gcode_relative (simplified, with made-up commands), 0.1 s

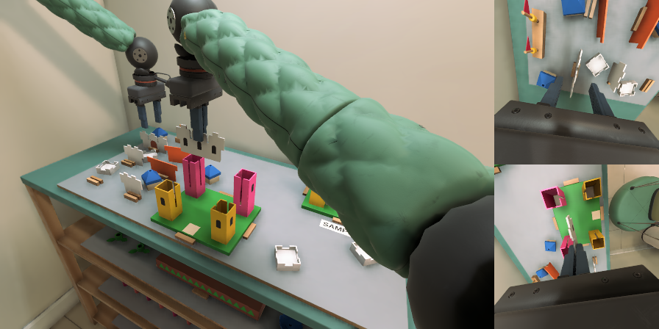R 659 -91 219, -1 0 -100, -100 -3 1, 2. L 832 236 122, -1 0 -100, -100 -1 1, 50. Base. Camera 259 -397 441, 78 37 -51, 46 -89 5

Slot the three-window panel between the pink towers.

T1 G91 G1 X10.1 Y-7.1 Z-4.6 A0.0 B0.0 C0.0 S0.0
T2 G91 G1 X0.7 Y0.6 Z-4.6
